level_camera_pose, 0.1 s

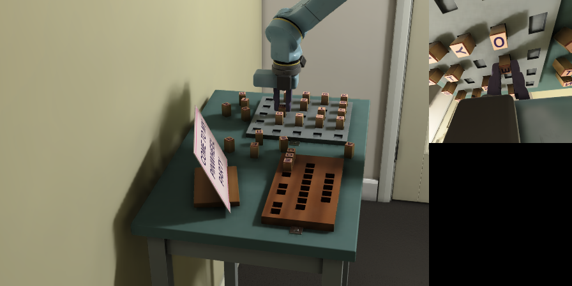R 151 659 1436, 0 100 0, -97 0 25, 16. Camera 1516, -2 47 89, 100 4 0
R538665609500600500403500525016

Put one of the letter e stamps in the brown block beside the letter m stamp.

R538663609500600500403500525006
